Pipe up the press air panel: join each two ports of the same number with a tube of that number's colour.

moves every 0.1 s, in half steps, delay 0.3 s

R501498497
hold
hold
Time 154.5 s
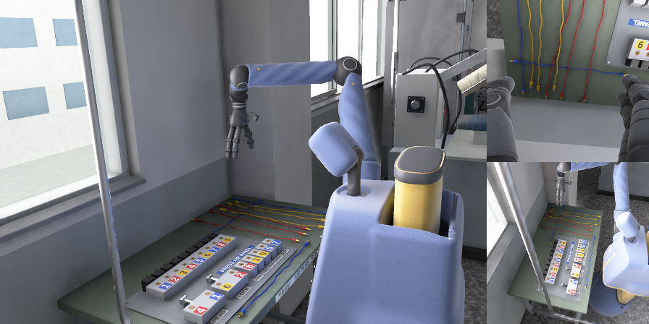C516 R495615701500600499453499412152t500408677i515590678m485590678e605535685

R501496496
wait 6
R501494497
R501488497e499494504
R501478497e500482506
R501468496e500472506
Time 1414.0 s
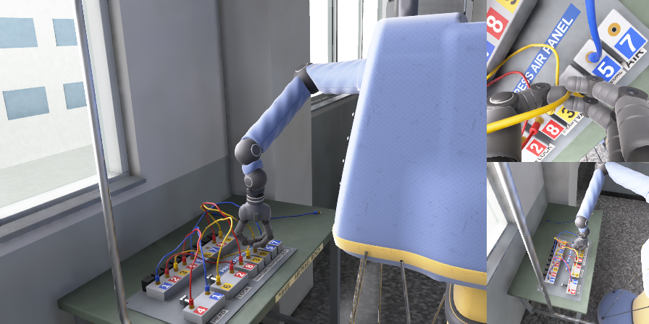C516 R502680599493599512600507507000t500491655i515505658m485505660e564539664

R503526497
R505528496
hold
R507526496
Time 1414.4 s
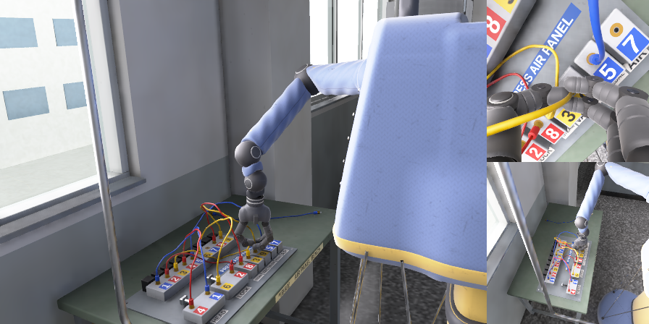C516 R501681600493599512600507507000t500492653i515504656m485504658e564540664

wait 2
R505528496
R501528497
R503528497
hold
R505530496
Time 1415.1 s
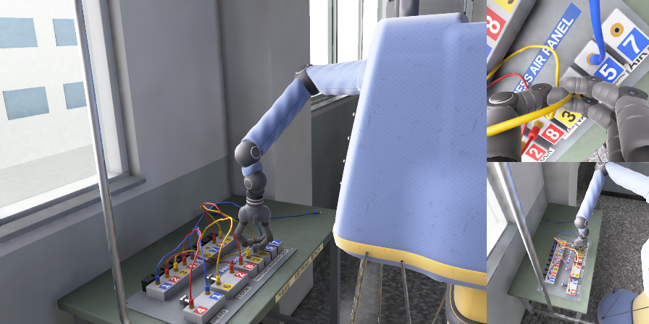C516 R501681600493599512600507507000t500493652i515504655m485504657e564540664

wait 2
R507508496
R509492495e507492502
R506486494
R504484492
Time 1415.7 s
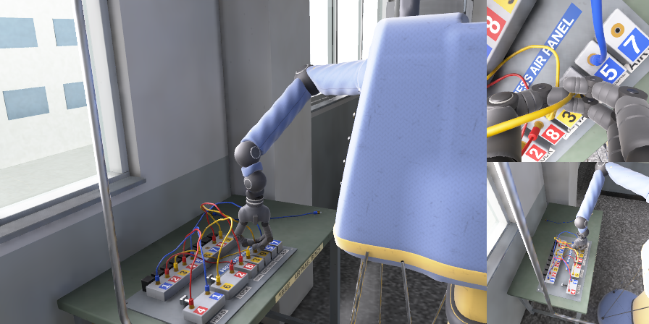C516 R501681600493599512600506507000t500493652i515503656m485504657e565540664

R504486492t500503500m500496498
R503488495t500505498i500495496m500495497
Rt500504498i500495496m500495497
Rt500505498i500494496m500494497
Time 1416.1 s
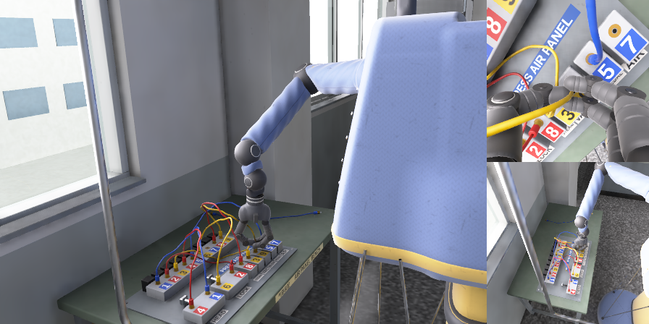C516 R502679600493599512600506507000t500493655i515504660m485504659e565538664

Ri500494495m500494496
R501490496t500500499i500499497m500499498
Rt500491501i500508498m500509499
R501488497t500485502i500515499m500516500
Rt500485503i500516501m500515501
R501496497t500492502i500512501
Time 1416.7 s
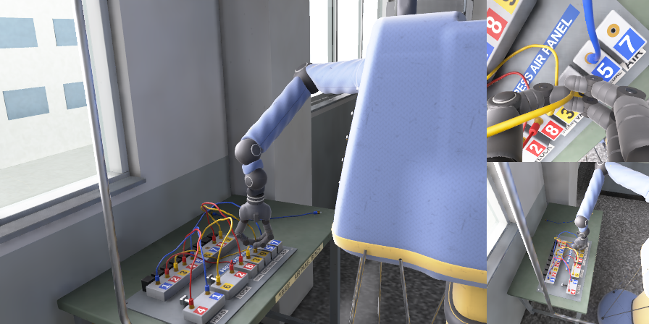C516 R502679600493599512600506507000t500493656i515505661m485505660e565538664

Ri500504500
R499498498
hold
Ri500499500
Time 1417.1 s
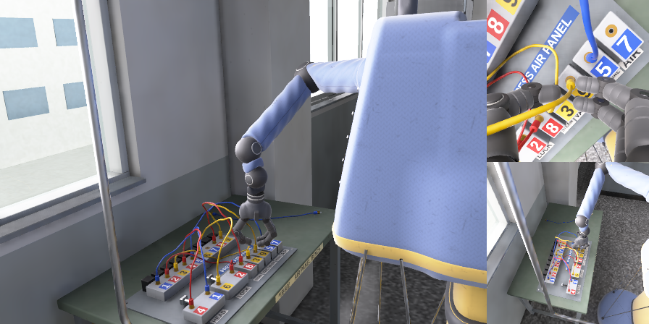C516 R502678600493599512600506507020t500478659i515521660m485520660e565537664

hold
hold
R499498496
hold
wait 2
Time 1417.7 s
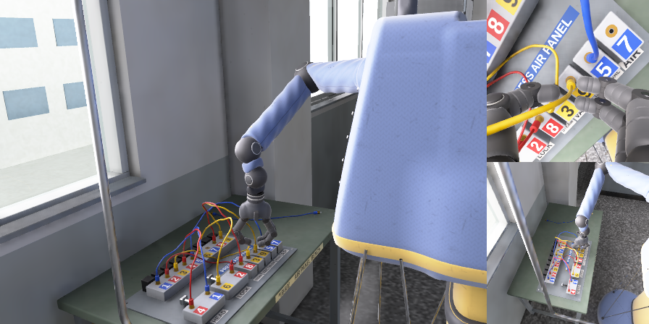C516 R502678600493599512600506507020t500478659i515521660m485521660e565537664

hold
R508478487497500497500
R519458475492500496500
R539438465490498495500
R562426462489494493500e547460515
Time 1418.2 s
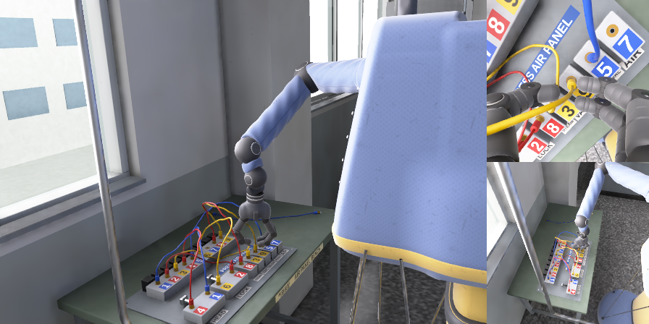C516 R503676599494599511600506507020t500478659i515521660m485521660e565537664

R578426488489486493500
R587438525489478491500
R584458562486472490500
R577478587488468489500e653488520
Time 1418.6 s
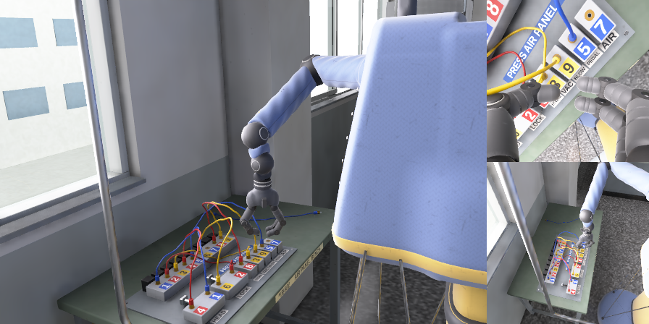C516 R515662594497600504599502512020t500478659i515520660m485521660e577528668

R571490601490468488500e637492510
R569490606490466488500e625498503
R566492611492466488500e604498499
R565500616494466487500e579500497
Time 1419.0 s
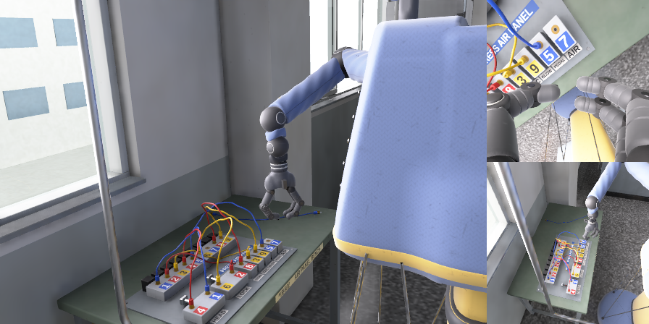C516 R533656612505600495594497535020t500478659i515520660m485521660e609525672

R560506618493468485500e555504495
R554508621495470485500e532500496
R551514622498470486500e514506498
R549510623498470486500e498498501
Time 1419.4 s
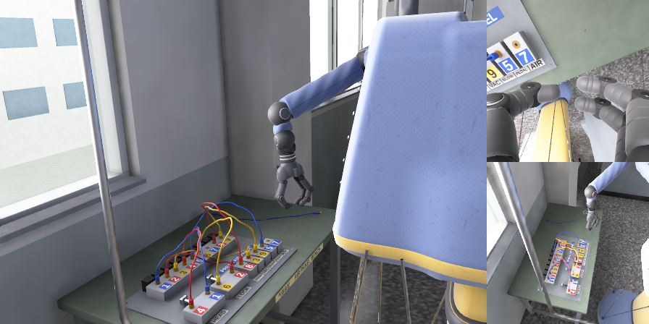C516 R547656638516598490581492558020t500478659i515520660m485521660e628525672

R548518621499470484500e482498503
R549526619499472484500e473504502
R549528619500474485500e470506503
R551532616500476485500e462508506
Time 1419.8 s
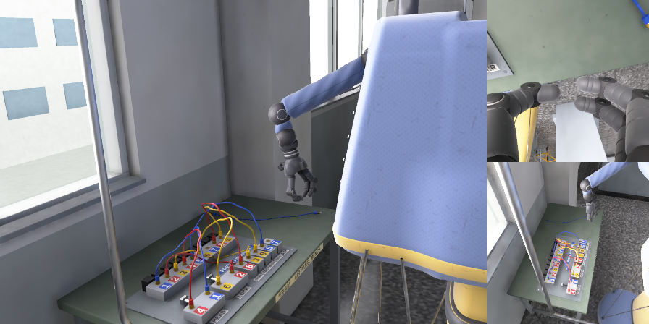C516 R558660665528595491565488575020t500478659i515520660m485521660e629525671

R551544610502476485500e449510505
R549554604502478487500e443522505
R542558588502482485500e428532504
R530568564503488482500e402538501
